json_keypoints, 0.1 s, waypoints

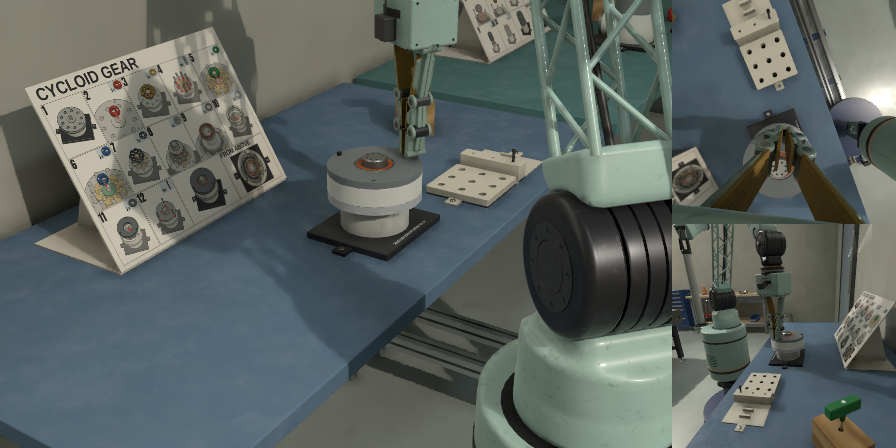R -187 -561 141, 0 0 -100, 17 99 0, 6. Base. Camera 691 471 653, -52 -73 -44, -81 58 -2
{"arm": {"points": [-187.4, -561.0, 261.2, -189.3, -573.9, 141.2, -184.9, -548.1, 141.2]}, "base": [0.0, 0.0, 0.000]}

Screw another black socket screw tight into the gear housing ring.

{"arm": {"points": [-187.3, -560.5, 257.5, -193.6, -568.7, 137.6, -180.9, -552.7, 137.5]}, "base": [0.1, -0.1, 0.000]}
